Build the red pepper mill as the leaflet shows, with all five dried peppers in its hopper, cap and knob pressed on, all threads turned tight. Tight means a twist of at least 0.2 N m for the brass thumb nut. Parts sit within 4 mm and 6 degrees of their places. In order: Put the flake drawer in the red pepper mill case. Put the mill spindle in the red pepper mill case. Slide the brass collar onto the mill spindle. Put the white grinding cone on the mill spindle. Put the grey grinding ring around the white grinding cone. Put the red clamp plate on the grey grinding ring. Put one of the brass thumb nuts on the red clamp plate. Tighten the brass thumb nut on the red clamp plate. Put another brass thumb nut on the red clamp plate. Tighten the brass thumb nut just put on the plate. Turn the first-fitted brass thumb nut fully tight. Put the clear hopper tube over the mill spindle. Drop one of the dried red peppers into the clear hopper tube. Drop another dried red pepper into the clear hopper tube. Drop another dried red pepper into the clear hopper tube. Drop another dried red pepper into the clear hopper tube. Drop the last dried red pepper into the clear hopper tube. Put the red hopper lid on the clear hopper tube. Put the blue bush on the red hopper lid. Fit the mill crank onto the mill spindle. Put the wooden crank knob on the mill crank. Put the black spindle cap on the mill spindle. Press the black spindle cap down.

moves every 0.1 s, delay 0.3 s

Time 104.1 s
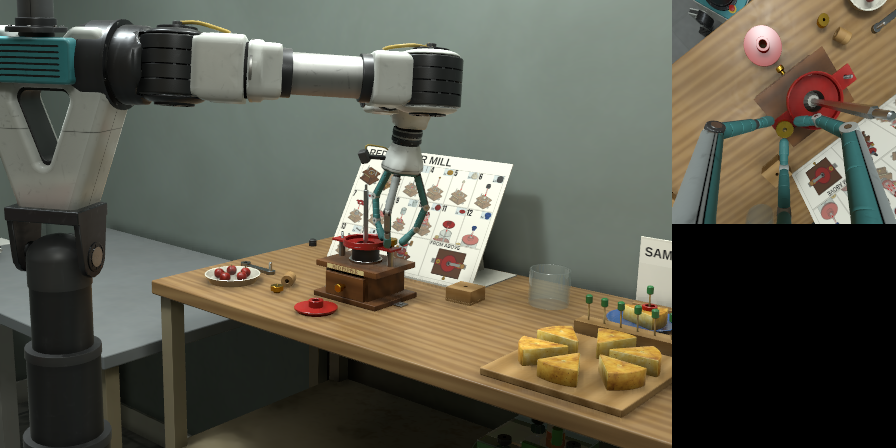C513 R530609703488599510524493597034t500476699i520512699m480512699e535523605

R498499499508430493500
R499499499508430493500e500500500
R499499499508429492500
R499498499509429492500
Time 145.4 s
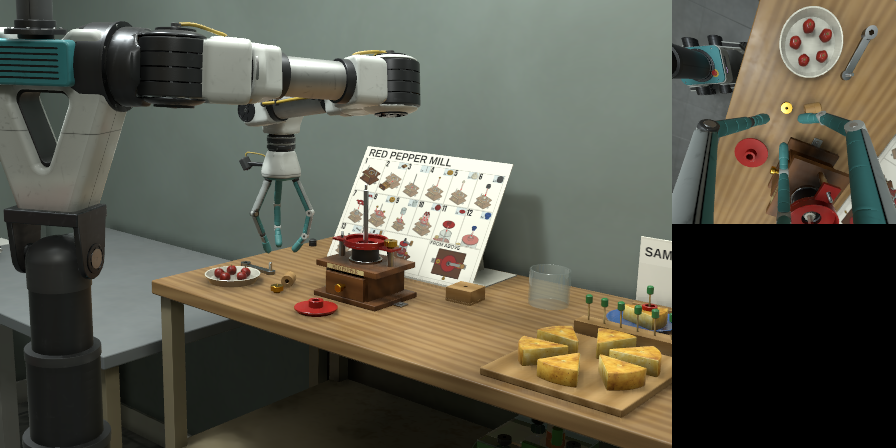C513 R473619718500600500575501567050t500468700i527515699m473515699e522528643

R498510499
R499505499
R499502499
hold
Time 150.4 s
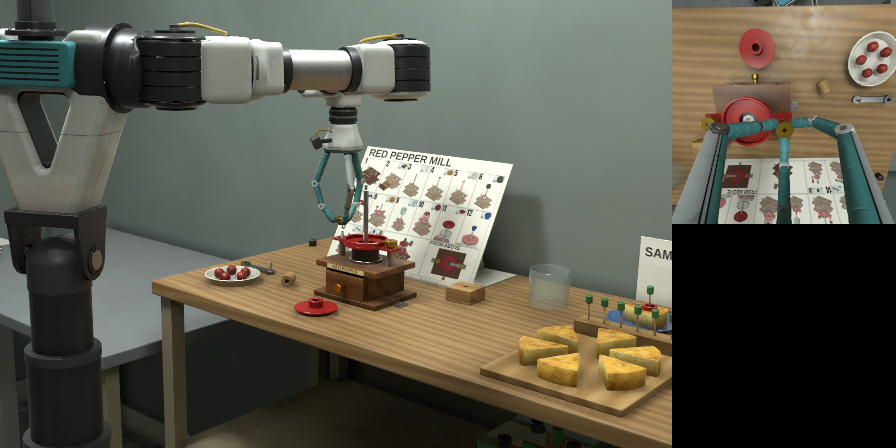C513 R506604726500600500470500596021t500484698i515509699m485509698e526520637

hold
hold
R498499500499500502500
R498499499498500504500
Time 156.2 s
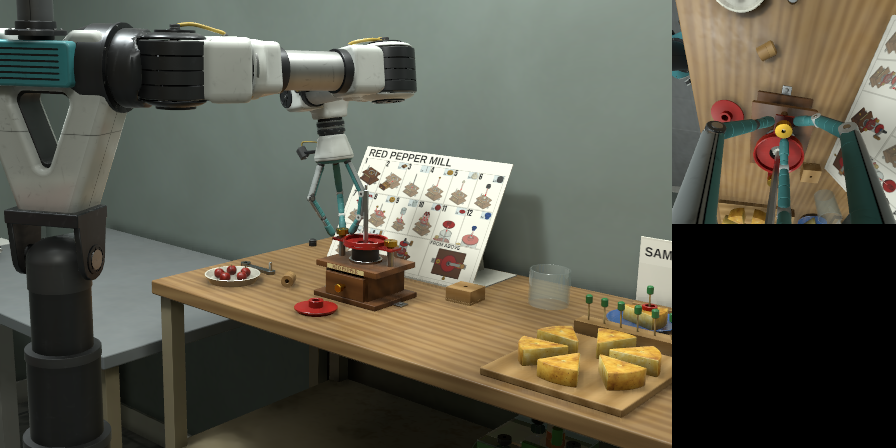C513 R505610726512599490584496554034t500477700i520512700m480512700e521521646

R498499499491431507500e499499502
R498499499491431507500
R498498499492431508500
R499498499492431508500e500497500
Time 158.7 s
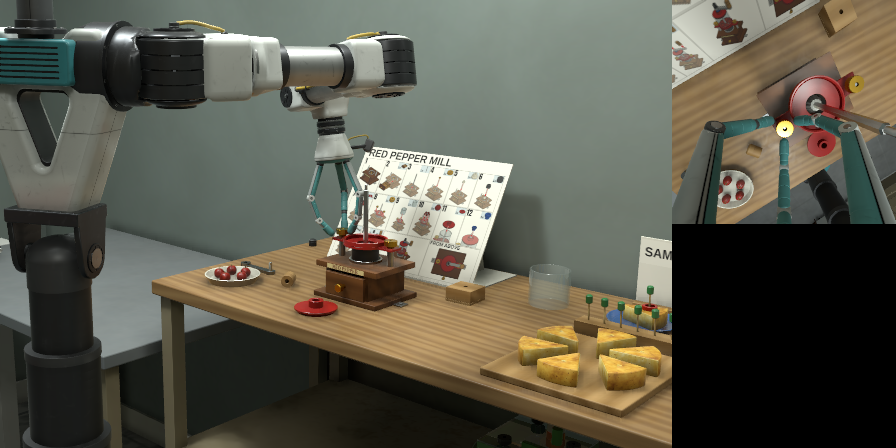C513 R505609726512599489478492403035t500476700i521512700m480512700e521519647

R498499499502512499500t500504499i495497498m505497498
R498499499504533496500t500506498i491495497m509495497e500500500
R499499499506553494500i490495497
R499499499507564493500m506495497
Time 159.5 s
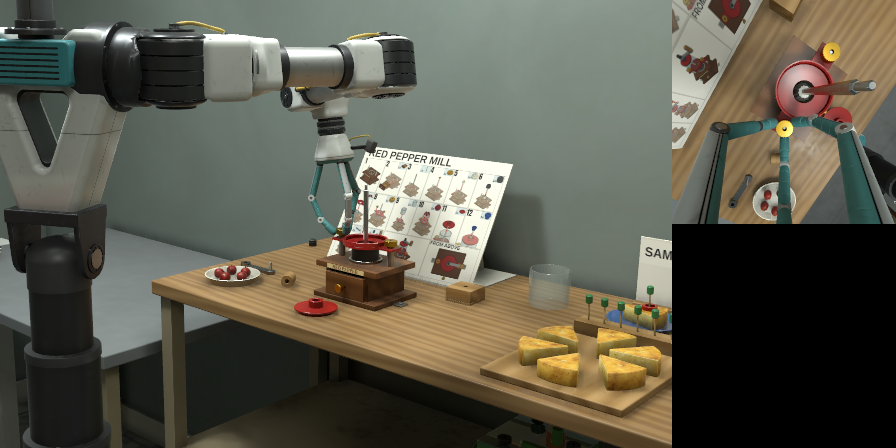C513 R505609726511599489428501431022t500482699i517509699m486509699e521519646

R498498499509570492500
R498498499509570492500i493498499
R498498499508570492500e500501499
R498498499508570492500
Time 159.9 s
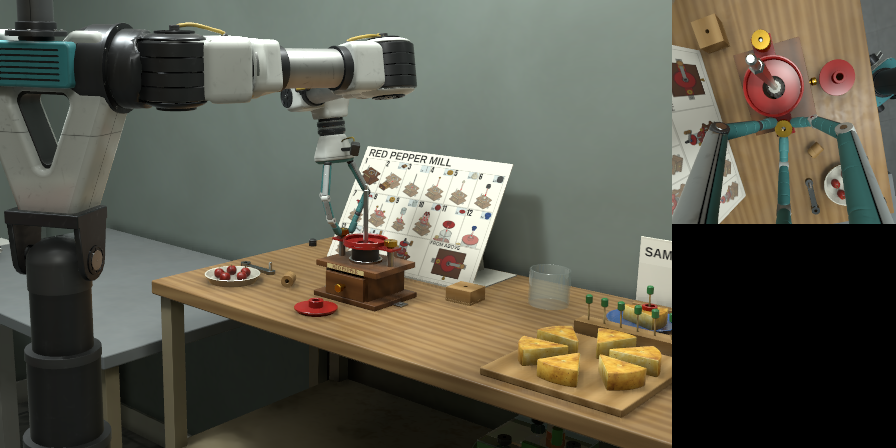C513 R505609726511599489401512504022t500482700i516508699m485508699e521520646

R498498499508570492500
R498499499509570492500e500503501
R498498499509571492500
R498498499509571493500
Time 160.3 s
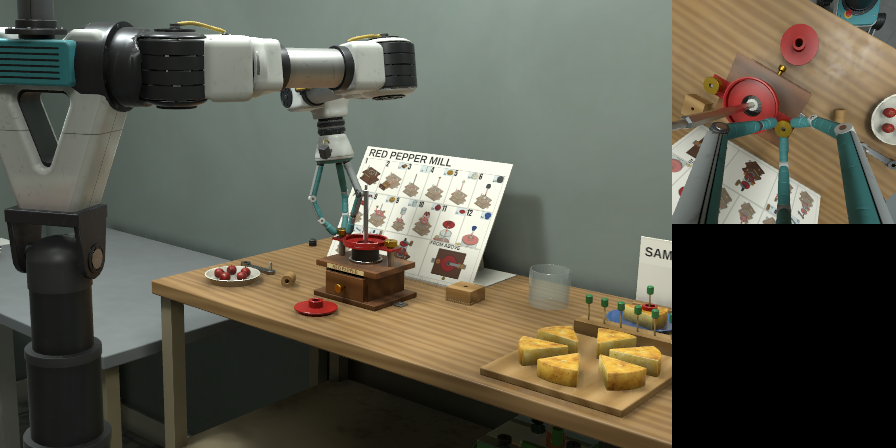C513 R506609726512599489435516575022t500482700i515508699m485508699e521520646

R498498499508570493500e500502500
R498498499508570493500
R498498500508570492500
R498499500508570492500e500502499
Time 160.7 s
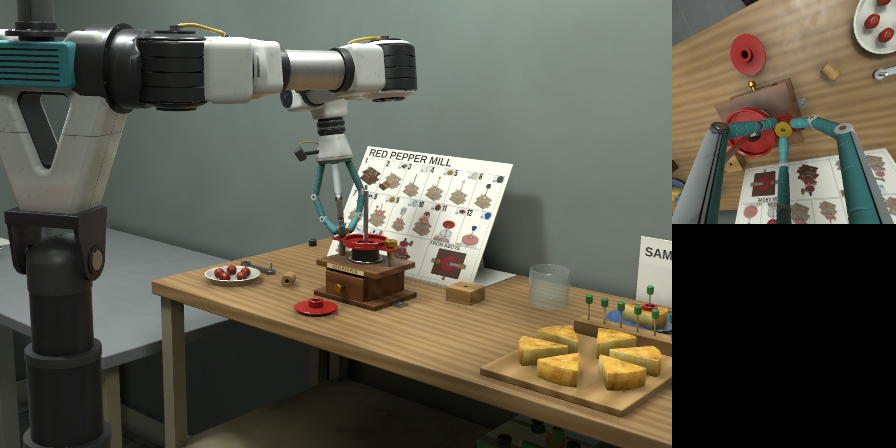C513 R506609726511599490511509599022t500482699i515509699m484508699e521521646

R498498500508570492500
R498498500509570492500t500505498i495496498m508494497
R498498500509570492500e500501501
R498498499508570492500
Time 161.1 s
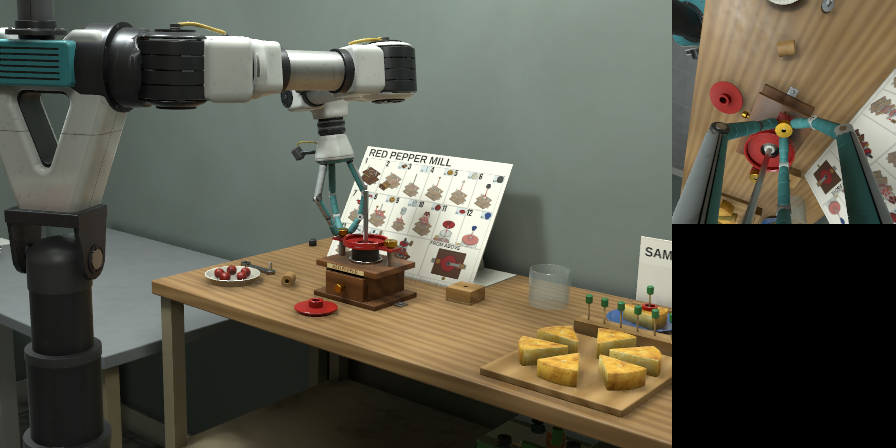C513 R506609726511599489579498562022t500483699i515509699m484509699e521521646

R499498499508571492500t500506498i492495497m510492496
R499498500508571492500i491494497m511492496
R499498499507558493500e500502500
R498498499505537496500
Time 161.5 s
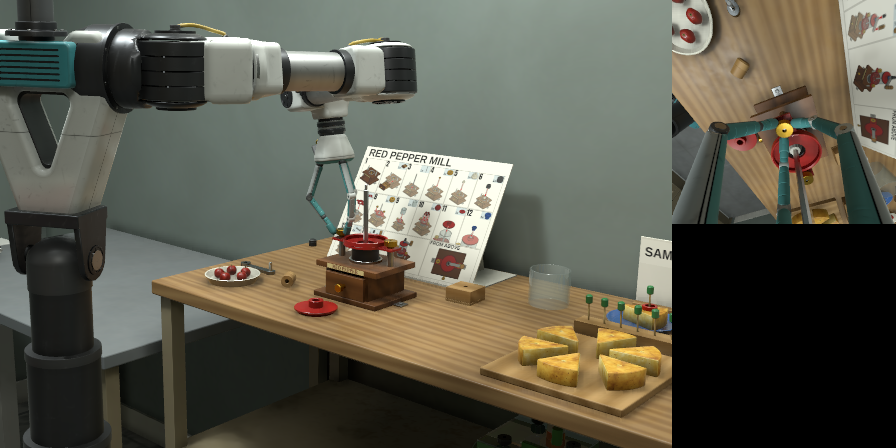C513 R505609726511599489598487486022t500483698i515509699m484509699e521522646

Rm510492496
R498499499501506499500
Rt500504499i492497497m507493497
hold
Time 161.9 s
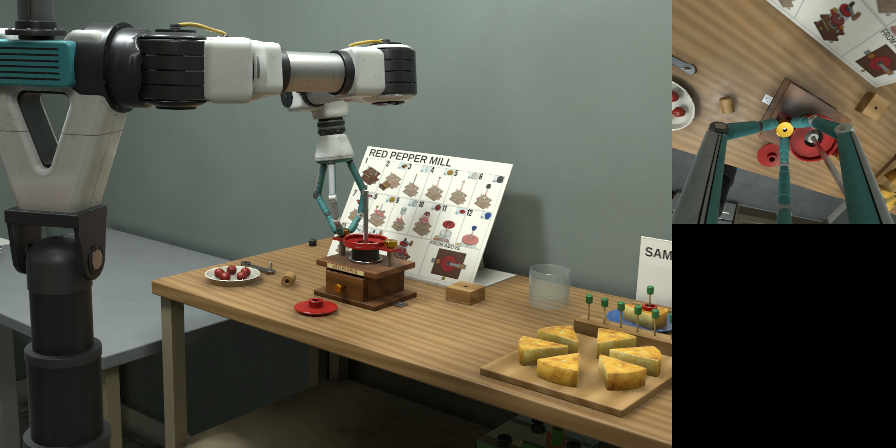C513 R505609726511599490572485432022t500484698i516509699m485509699e521522646

Rt500503500i494497498m505495498
R499498499t500501500i498499499m502498499
Rt500499500i501500500m499500500
Ri501500500m499501500
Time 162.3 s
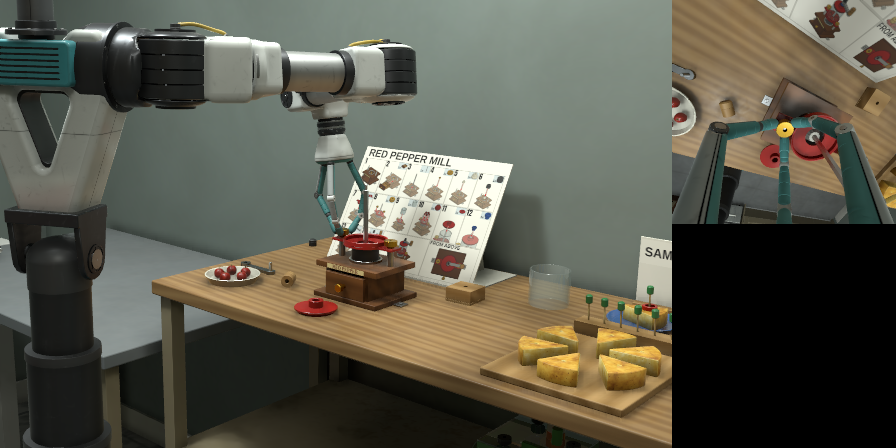C513 R505609726511599490570485430023t500483698i516510700m485510699e521522646

R499498499t500498500i502501500m498501500
Rt500497500i502501500m498501500
Ri502501500m498501500
Rt500498500i503501500m497501500
Rt500498501i502501500
R499499499t500498501
R499500499499497500500t500498501
R499500499497479502500
R498500499495459504500t500499500
R498499500494443506500e500499500
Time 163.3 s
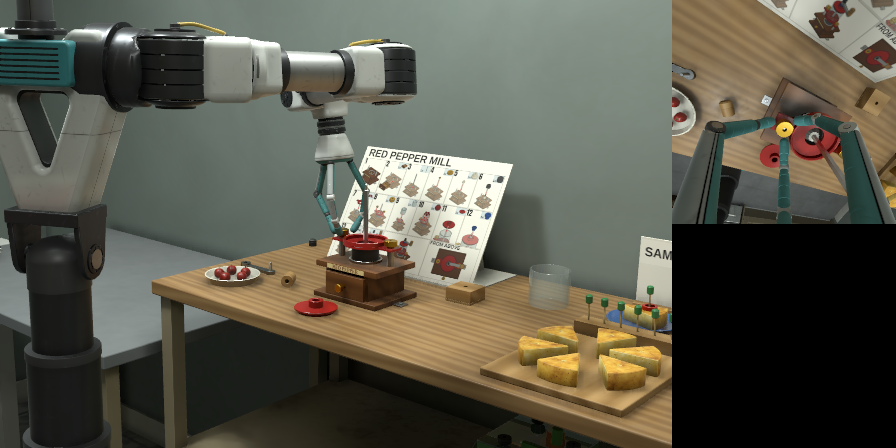C513 R506609726512599490570484430033t500478699i521512700m480512699e521522646

R498498499493437507500
R499498499492435507500
R499499499492434507500e500498500
R499499499492434507500
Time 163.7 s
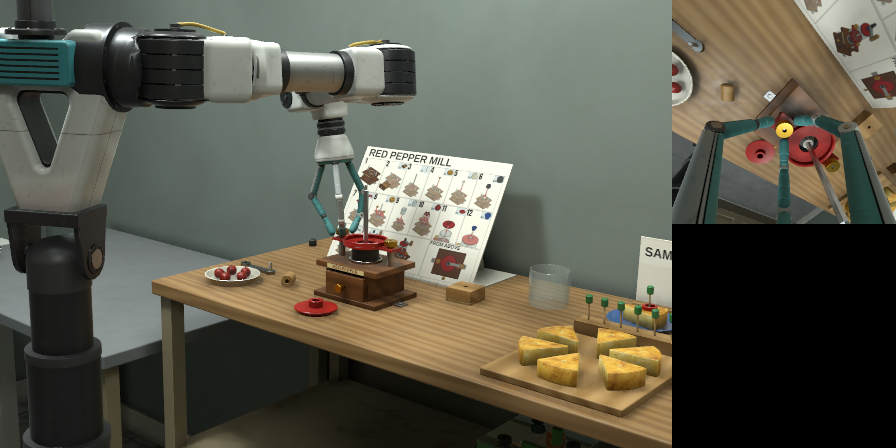C513 R506610726512599489591485460034t500476699i521512700m480511699e521522646

R499498500492434507500
R498498499492434507500e500497499
R498498500492434507500
R498498499492433507500
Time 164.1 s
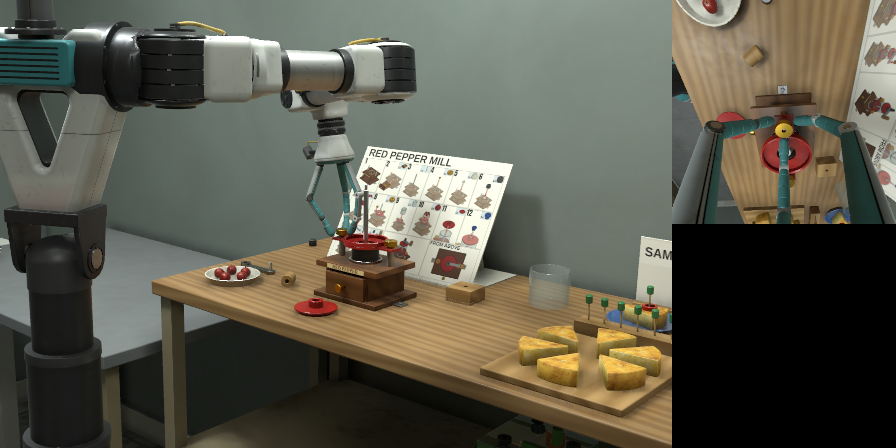C513 R506610726512599489594493534034t500476699i521512700m480512699e521521646

R499499499492433507500
R499499499492434507500e500498500
R499499499492434507500
R499498499492434507500
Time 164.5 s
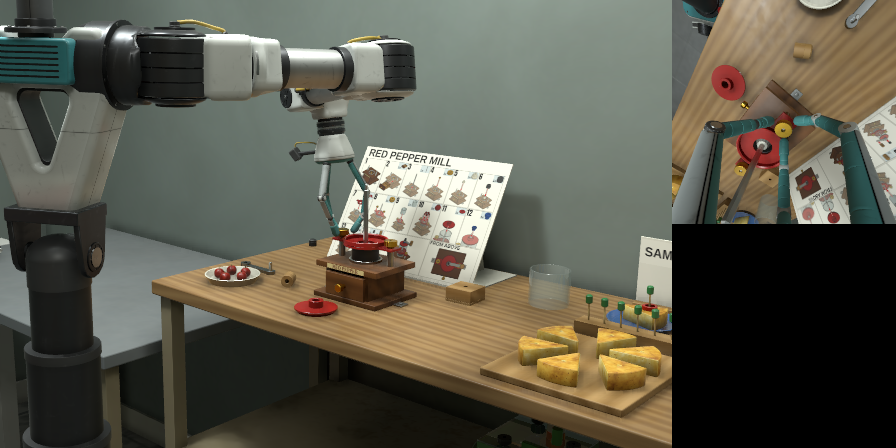C513 R505610726512599489545504589034t500476699i521512700m480512699e521521646

R499498499492434507500
R499499499492434507500e500499500
R499499499492434507500
R498498499492433507500
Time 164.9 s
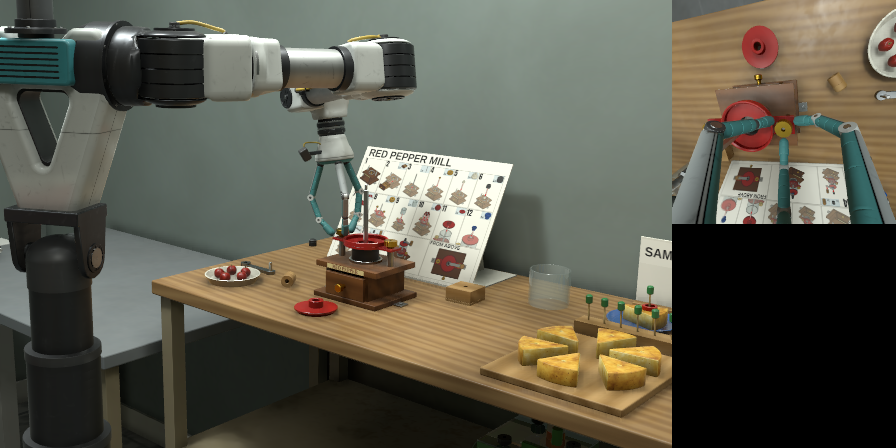C513 R506610726512599489470514594034t500476699i521512700m480512699e521520646

R498498499492433507500e500499500
R498499499492434507500
R499499499492434507500
R498499500492434507500
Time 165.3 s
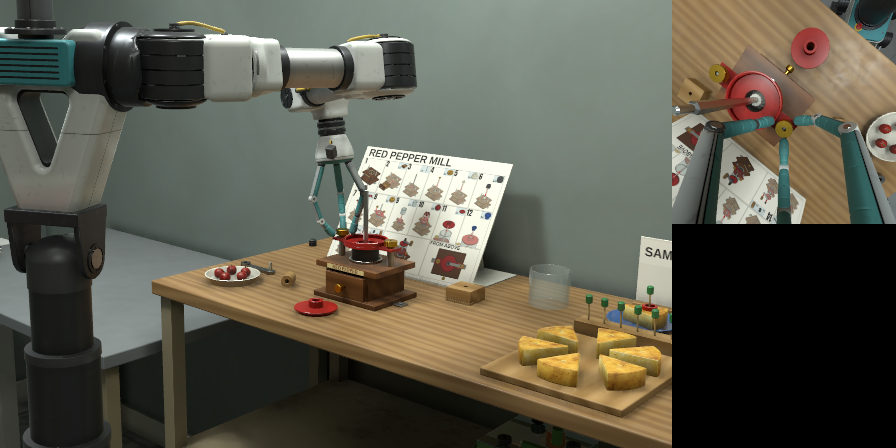C513 R506610726512599489413515546034t500476699i521512700m480512699e521520646

R498498499492434507500e500498500
R498498499492434507500
R499498499492434507500
R499498499493433507500e501498499
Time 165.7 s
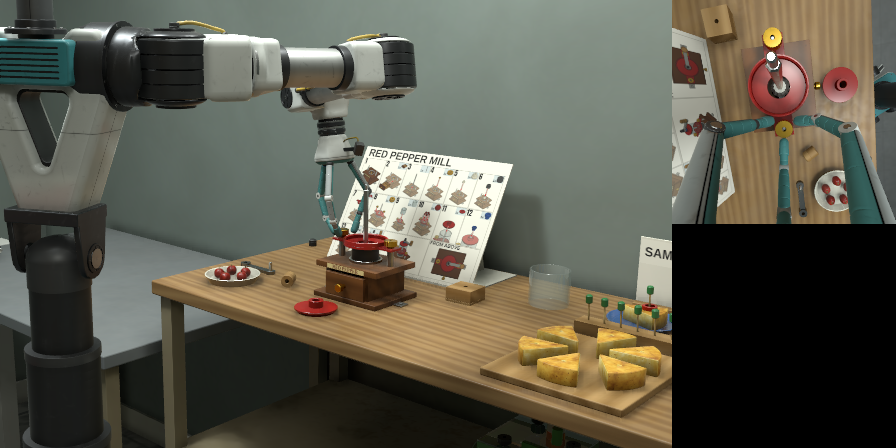C513 R506610726512599489404508472034t500476699i521512700m480512699e521520646

R499499499493437507500
R499499499495455505500
R498499499497475503500
hold
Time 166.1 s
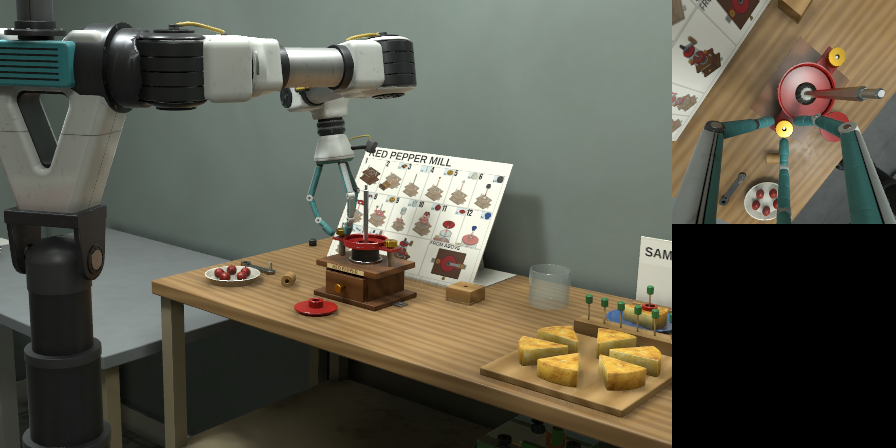C513 R506610726512599489450496414034t500476699i520512700m480512699e521519647

hold
hold
hold
R499498499t500505500i496497500m504498500
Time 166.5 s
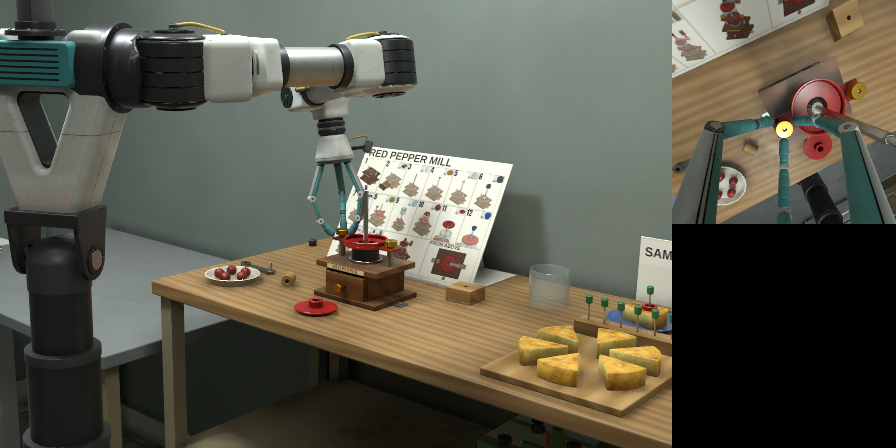C513 R506610726511599489488491401034t500476699i520512700m480512699e521519646

R499497499
Ri495497500m504498500
R498499500501504499500t500505500i499500500m504498500
R498499500503522497500t500501499i498499499m502499499
R498499499505543495500t500505498i492496497m506496497e500500500
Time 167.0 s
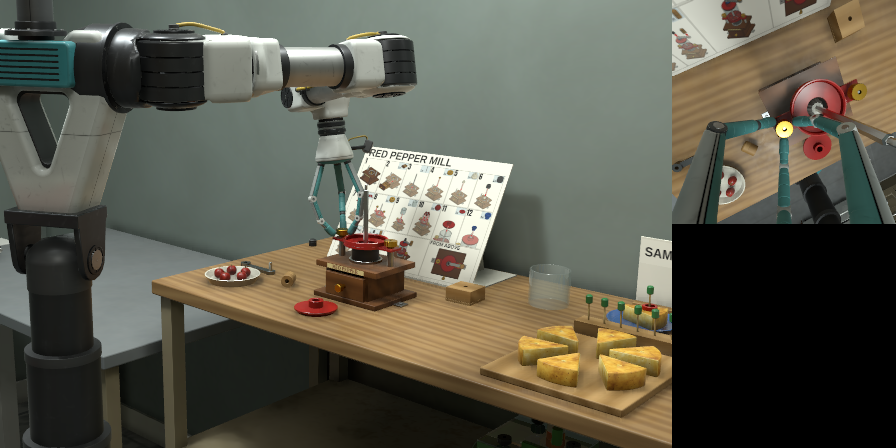C513 R506610726511599489488491401027t500480699i518510700m483510699e521519646

R499499499507560494500t500505498i489494496m507494497
R499499499508567493500i490496497m506495498
R499499499508569492500
R499499499508570492500e500501500
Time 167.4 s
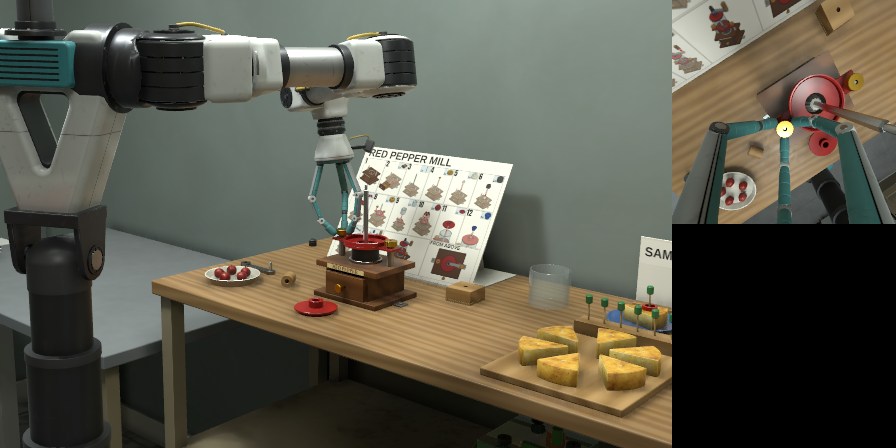C513 R506610726512599489468494406024t500482699i517509699m485510699e521519646

R499498499508570492500i491497498
R498498499508570492500i491498498
R498499499508570492500e500502499
R499499500509570492500
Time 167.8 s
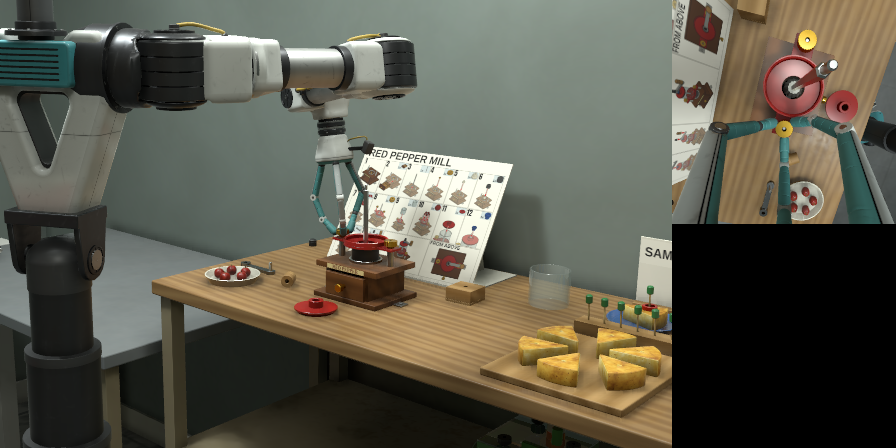C513 R506610726512599489411506455022t500482699i516508699m485509698e521520646

R499499500509570492500
R499499499509570492500e500503501
R499499499508571493500
R499498499508571493500e500500500
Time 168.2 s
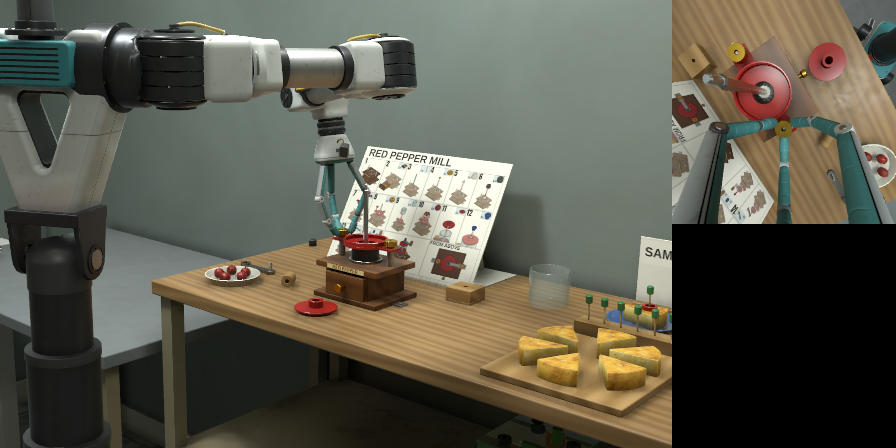C513 R506610726512599489407515533022t500482699i515508699m485509699e521520646

R498498499508570493500
R498498499508570492500
R498499499508570492500e500502500
R499499500508570492500t500506498i493498498m507494497
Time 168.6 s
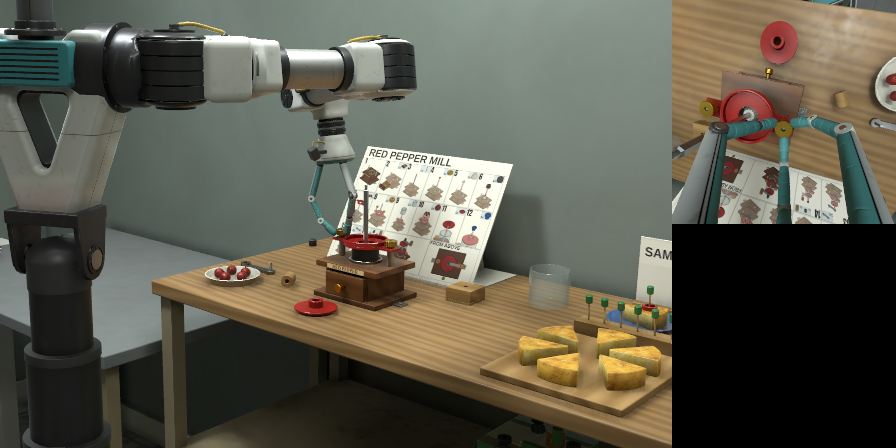C513 R506610726511599489461514591022t500482699i515508699m485509699e521520646

R499499500508570492500
R499498499508570492500e500502500
R499498499509571492500
R499498499509571492500
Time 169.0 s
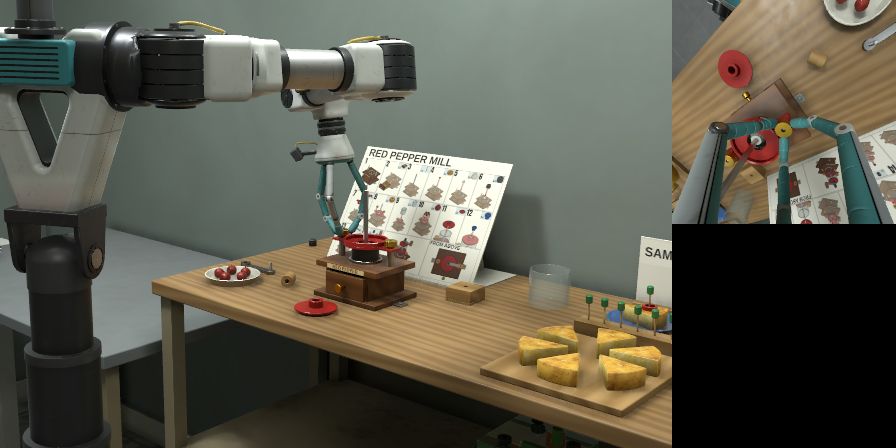C513 R506610726511599489540506592022t500482699i514509699m484509699e521521646

R499499499508570492500i494496499m508495497e500503500
R499499499508570492500
R498499499508570492500e500501500
R498499499508567492500i492496497m508494497
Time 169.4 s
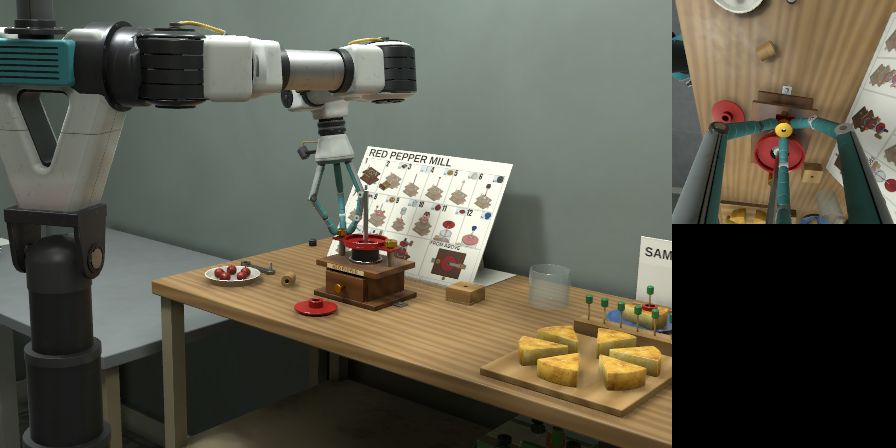C513 R506610726511599490594493535022t500483698i514509699m484509699e521522646

R499499499506548494500i491496497m509493497
R499499499503527497500
hold
Ri490495496
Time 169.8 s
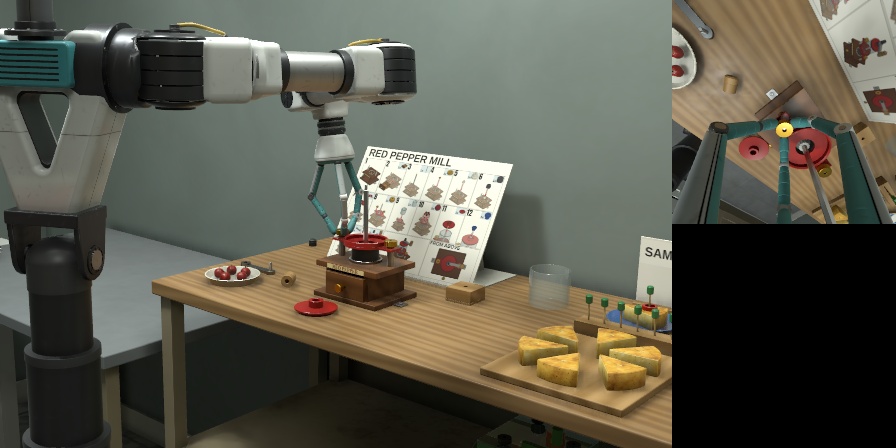C513 R506610726511599489589485457022t500483698i515509700m485509699e521522646

Rm509493496
Rt500506499
Rt500503499i495498498m505496498
R498498500t500500499i500500501m500500501
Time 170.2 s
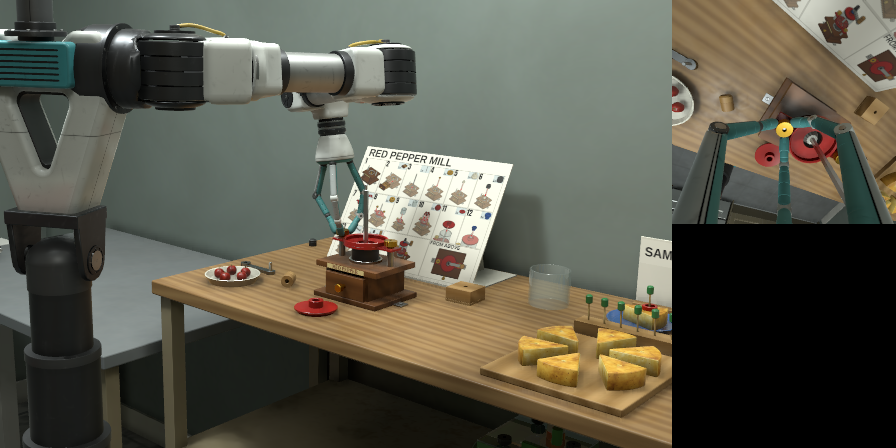C513 R506610726511599489576485437022t500483698i515509700m485509699e521522646

Rt500499500i501501500m499501500
Rt500498500i501501500m498501500
Rt500498500i502501499
R499498499t500497500i502501500m498501500
Rt500499500i502501500m498501500
Rt500498501i503502500m497501500
Rt500498501
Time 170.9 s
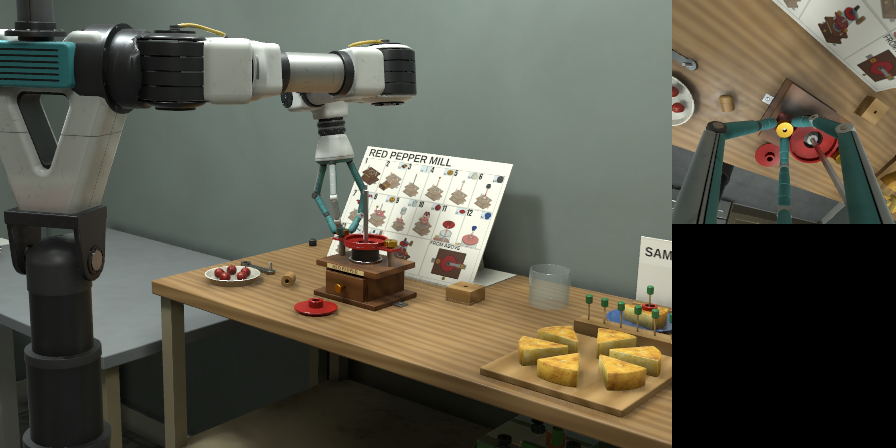C513 R506610726511599489576485437027t500481698i517510699m483511699e521522646

R498500499t500497501
R498500499499488501500
R498500499496467503500e499499502
R499499499494448505500
R499499499493437507500
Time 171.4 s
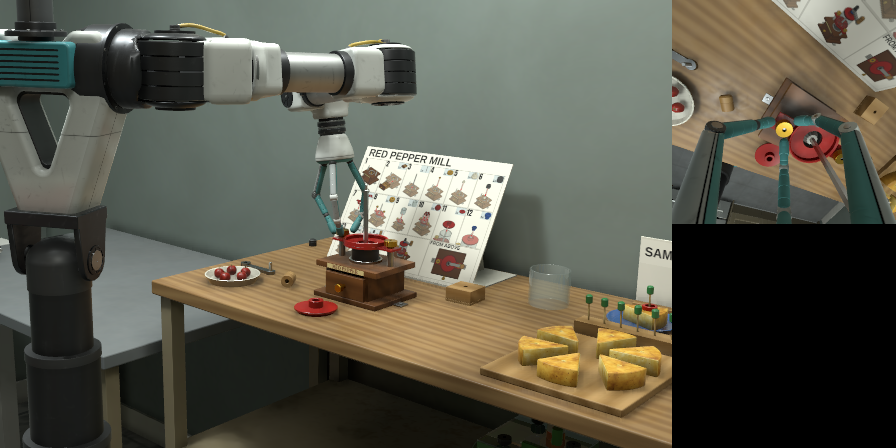C513 R506609726511599489576484437034t500478699i521512700m480512700e521522646

R499499499492433507500e500498499
R499499499492431507500
R499499500492431507500
R498499499492431507500e500499501
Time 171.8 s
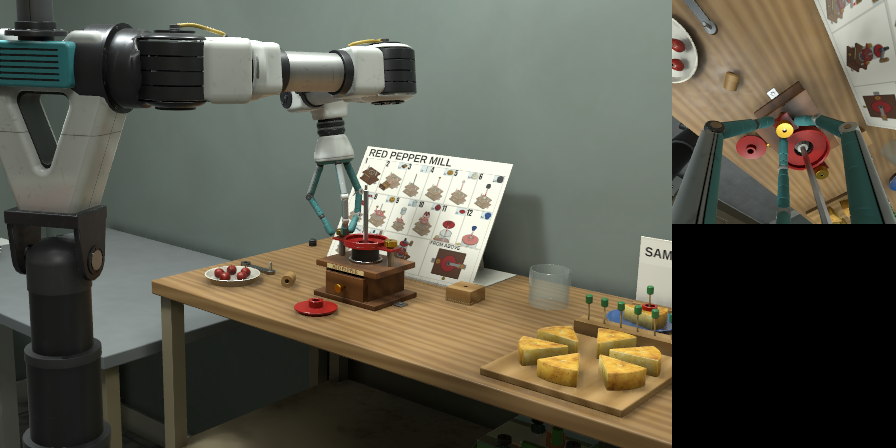C513 R505610726512599489597486480034t500477699i521512700m480511699e521522646

R498499499492431508500
R498498499492431508500
R498498500492431508500e499497502
R498499501492431507500m505504500
